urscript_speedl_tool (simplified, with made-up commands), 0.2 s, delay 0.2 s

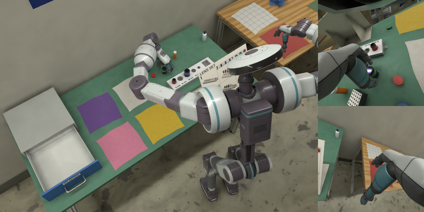R 745 1460 1403, 0 100 0, -14 0 99, 119, tips 21 -14 152, 30 130 154, 6 130 155. L -40 1692 1394, -1 100 0, -84 0 54, 58, tips 21 -19 153, 29 -97 154, 6 -97 154. Base. Camera 1742, -4 85 53, 100 5 0

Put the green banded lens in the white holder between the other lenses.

right: speedl(in_tool([0.000, 0.000, 0.000, 0.00, 0.00, 0.00]), a=5)
right: rq_move(0)
right: set_thumb([0.000, 0.000, 0.000])
right: set_index([0.000, 0.000, 0.000])
right: set_middle([0.000, 0.000, 0.000])
left: speedl(in_tool([0.000, 0.000, 0.000, 0.00, 0.00, 0.00]), a=5)
left: rq_move(155)
left: set_thumb([0.000, -0.015, 0.000])
left: set_index([0.000, 0.020, 0.000])
left: set_middle([0.000, 0.015, 0.000])
set_base([0.000, 0.000, 0.00])
